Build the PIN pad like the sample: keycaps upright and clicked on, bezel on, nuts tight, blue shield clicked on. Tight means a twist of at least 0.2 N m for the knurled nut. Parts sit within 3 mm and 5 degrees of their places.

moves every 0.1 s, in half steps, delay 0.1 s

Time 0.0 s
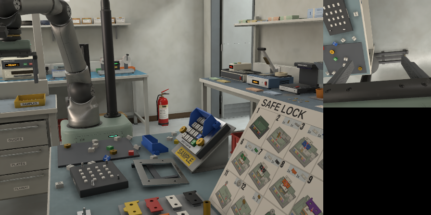C512 R386534507500600500404500470110e397475596

hold
B500496500
B500486500
B500472500
B500459500
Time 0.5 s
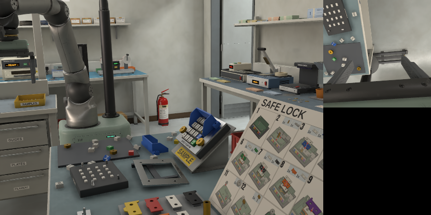C512 R382534505500600500404500470110e395475596

B500449499
B500443499
B500440500
B500441500
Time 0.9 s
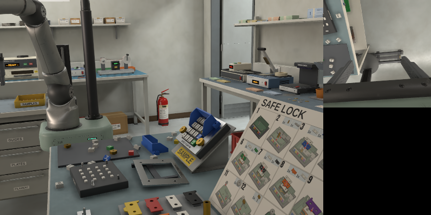C512 R360534499500600500404500471110e374475589

B500446500
B500455499
B500466499
B500478500
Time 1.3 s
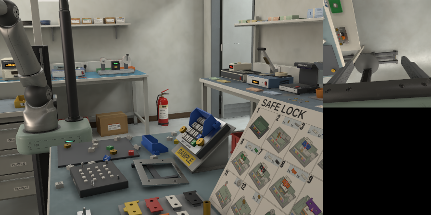C512 R337534492500600500404500471110e351475582

hold
hold
hold
hold
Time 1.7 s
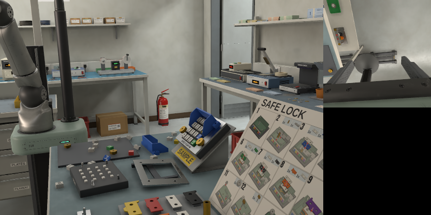C512 R335534491500600500404500471110e346476581

hold
hold
hold
R500490500e500490500
R500478500e500478500
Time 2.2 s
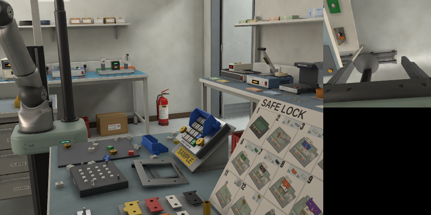C512 R334534491500600500404500471110e346475581

R500474500e500472500
R500480500e500478500
hold
hold
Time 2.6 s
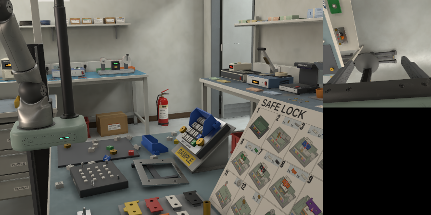C512 R334529491500600500404500471110e346471581

hold
hold
R503498503
R510496508
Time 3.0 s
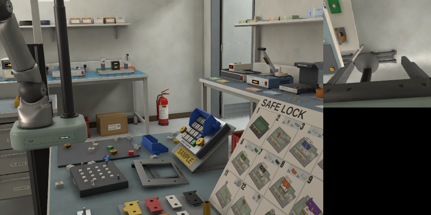C512 R334529491500600500404500471110e346470581

R529494520500504500500
R551496536500506500500
R571496553500508500500
R584498564500510500500
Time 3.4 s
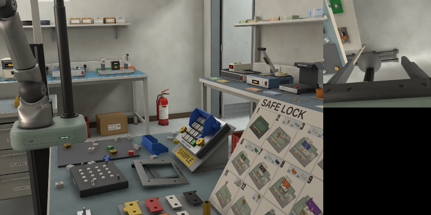C512 R343528497500600500404500474110e348468586

R591500568500510500500
R594504567500510500460
R592518566500512500460
R592534566501512498460
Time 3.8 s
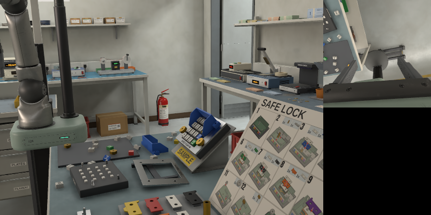C512 R363529511500600499402499482077e353463600

R593554569503510499460
R593574569502510501475
R592588566500510500500
R592598566501510498500
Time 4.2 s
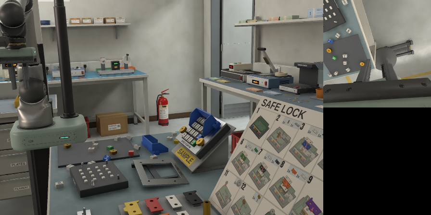C512 R384543526499600500400499490028e356462609

R592608566501510498500
R592612566500510500500
R591612568500512500500
R591612568501512498500
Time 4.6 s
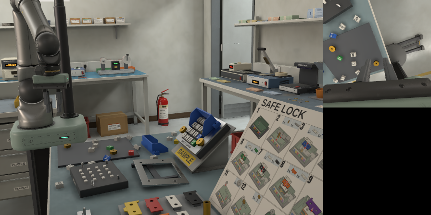C512 R405567541499600500400499498028e360462606

R592606566501510498500
R590598565499510497500
R578584557499508497500
R562570543501506498500
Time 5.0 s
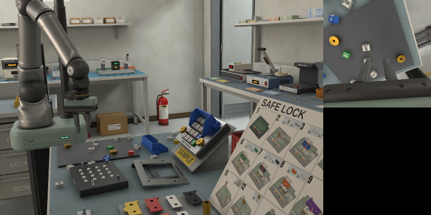C512 R425590555500600500400500506028e371467594

R538550525500504500500
R517532512
R503514503
hold
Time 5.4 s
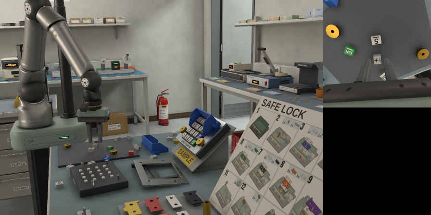C512 R432600560499600500400499509028e381471588

hold
hold
R501508498
R499516497500502500500
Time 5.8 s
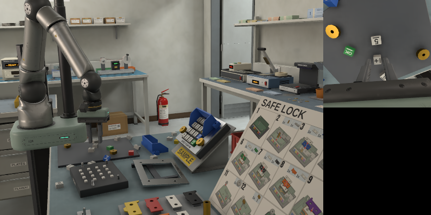C512 R432600560500600500400500509028e381472588

R499514497
R500508500
hold
R500502500500500500480
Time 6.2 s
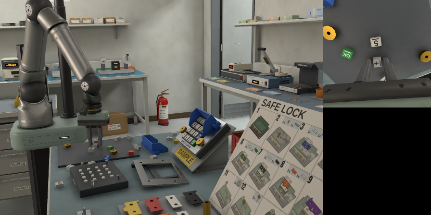C512 R432603560500600500400500510028e382473586

hold
hold
hold
R501496498
R499484496
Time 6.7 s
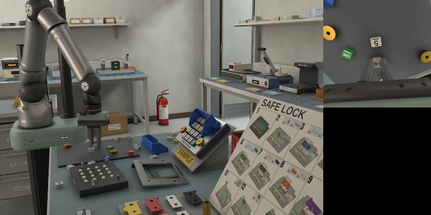C512 R432603560500600500400500510017e382473586

R499470489500496500500
R501458465500492500500
R504454438500488500500
R504466411500482500500
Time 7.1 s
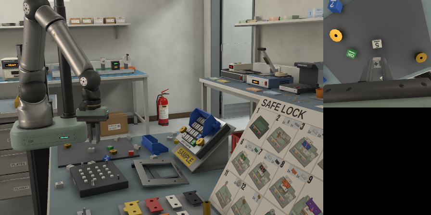C512 R432597556500600500400500507017e379471587

R505484394500476500500e492524442
R505496388500476500500
R506498386500476500500
R505500388500476500500
